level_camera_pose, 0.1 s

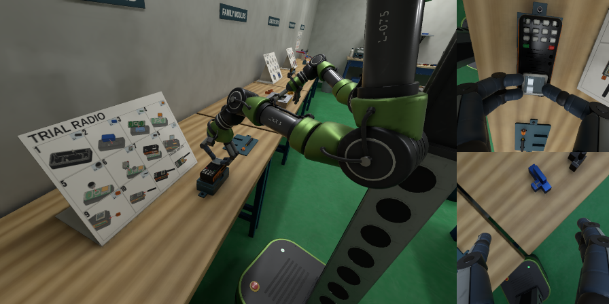R 324 325 1082, -19 88 43, 92 0 40, 126, tips 0 -75 146, 12 74 147, -12 74 147. L -11 403 591, -1 100 -1, -90 0 43, 24, tips 0 21 128, 12 -20 131, -12 -21 130. Base. Camera 478, 3 52 85, 100 -6 0
R581581521481588543592500540126t500500500i500500500m500500500 L497601398499600499410500543024t500500500i500500500m500500500 B500500500

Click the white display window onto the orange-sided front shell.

L497601398500600499410500543026t500502499i500498499m500498499
